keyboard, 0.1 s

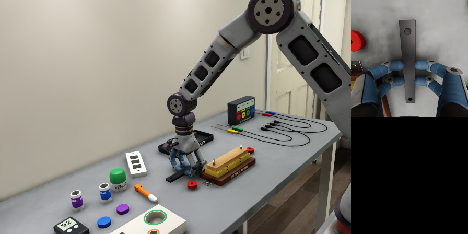R 5 487 883, 0 100 0, -68 0 73, 19, tips 18 -18 129, 18 17 129, -18 17 129, -18 -17 129. Base. Camera 483, -2 30 95, 100 7 0

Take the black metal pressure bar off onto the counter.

> thumb 0 -2 0 index 0 3 1 middle 0 3 1 ring 0 -3 1
